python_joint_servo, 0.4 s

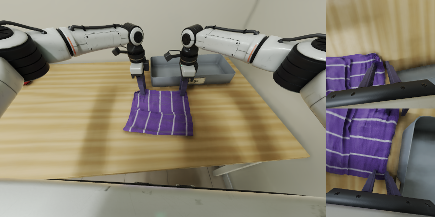R joints 93 10 -99 57 97 -84 -47, 579 -74 22, 0 0 -100, 100 6 0, 32. L joints 95 18 -104 62 101 -82 -45, 583 134 23, 0 0 -100, 100 6 0, 38. Torso joints 274. Base. Head 3 53. Camera 144 4 435, 60 3 -80, 5 -100 0
right.servo_j([1.620, 0.180, -1.736, 1.000, 1.697, -1.464, -0.818])
right.gripper.move(0.032)
left.servo_j([1.665, 0.316, -1.817, 1.074, 1.761, -1.426, -0.782])
left.gripper.move(0.038)
torso.move(0.274)
base.move(0.000, 0.000, 0.000)
head.move(0.052, 0.921)

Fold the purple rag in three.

right.servo_j([1.598, 0.180, -1.740, 1.001, 1.684, -1.446, -0.816])
right.gripper.move(0.028)
left.servo_j([1.647, 0.323, -1.821, 1.092, 1.742, -1.402, -0.768])
left.gripper.move(0.032)
head.move(0.053, 0.919)
